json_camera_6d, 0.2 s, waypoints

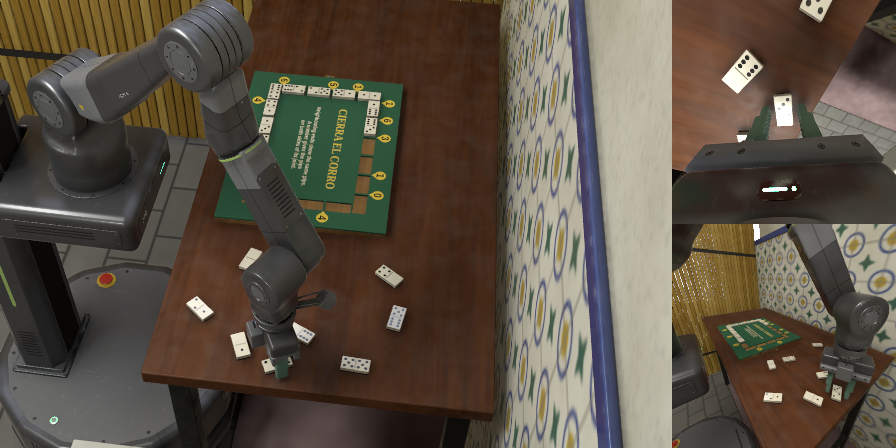R -100 232 1600, -2 66 75, 34 71 -62, 38. Base. Camera 1373, 1 -66 -75
{"arm": {"position": [-0.100, 0.232, 1.600], "rotation": [0.939, -0.248, 0.237, 0.342, 0.709, -0.616], "gripper": 0.038}, "base": [0.000, 0.000, 0.000]}

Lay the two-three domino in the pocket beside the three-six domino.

{"arm": {"position": [-0.100, 0.231, 1.601], "rotation": [0.939, -0.248, 0.237, 0.342, 0.710, -0.616], "gripper": 0.015}, "base": [0.000, 0.000, 0.000]}
